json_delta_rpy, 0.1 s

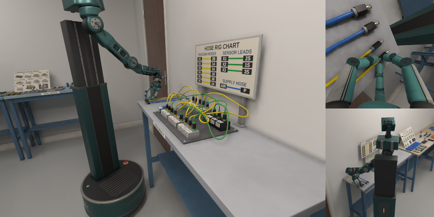R 162 345 897, -28 -55 -79, -95 5 31, 14, tips 0 -13 150, 15 9 153, -13 8 151. Base. Camera 1156 -603 1230, -63 71 -30, 76 65 -6

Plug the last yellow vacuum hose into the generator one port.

{"arm": {"position": {"x": 0.2, "y": -0.3, "z": -0.4}, "grip": 0.07, "thumb": {"thumb_x": 0.0, "thumb_y": 2.4, "thumb_z": 0.0}, "index": {"index_x": -2.6, "index_y": -1.3, "index_z": 0.0}, "middle": {"middle_x": 1.4, "middle_y": -0.7, "middle_z": 0.1}}}
